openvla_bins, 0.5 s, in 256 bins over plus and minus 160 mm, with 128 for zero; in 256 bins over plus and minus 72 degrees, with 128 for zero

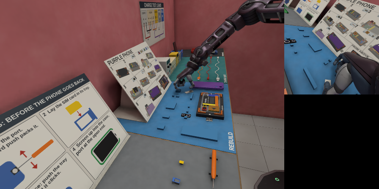R 223 -26 816, 11 97 20, -99 10 5, 34, tips 13 7 93, 13 72 94, 5 36 62, -8 34 56, -18 33 50. Base. Camera 1201, -12 -89 -45

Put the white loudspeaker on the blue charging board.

150 129 137 147 93 115 108 128 128 128 128 128 128 128 128 128 128 128 128 128 128 128 128 128 128
